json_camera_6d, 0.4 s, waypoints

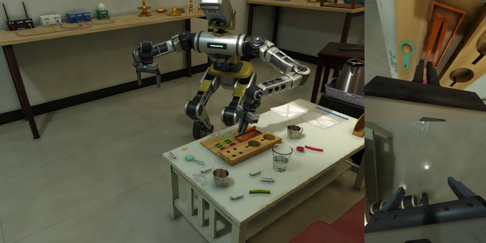R -184 -208 1622, 3 88 47, -90 -18 39, 110. L 292 48 1439, -21 87 45, 56 48 -67, 9. Base. Camera 780, -3 -88 -47
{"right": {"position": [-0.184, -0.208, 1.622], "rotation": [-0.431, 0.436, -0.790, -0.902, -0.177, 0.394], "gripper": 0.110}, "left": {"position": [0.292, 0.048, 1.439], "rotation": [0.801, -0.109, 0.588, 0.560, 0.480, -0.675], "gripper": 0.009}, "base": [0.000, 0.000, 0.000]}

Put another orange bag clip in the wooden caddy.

{"right": {"position": [-0.184, -0.209, 1.621], "rotation": [-0.432, 0.436, -0.790, -0.902, -0.177, 0.395], "gripper": 0.110}, "left": {"position": [0.294, 0.057, 1.442], "rotation": [0.798, -0.112, 0.592, 0.565, 0.480, -0.671], "gripper": 0.007}, "base": [0.000, 0.000, 0.000]}
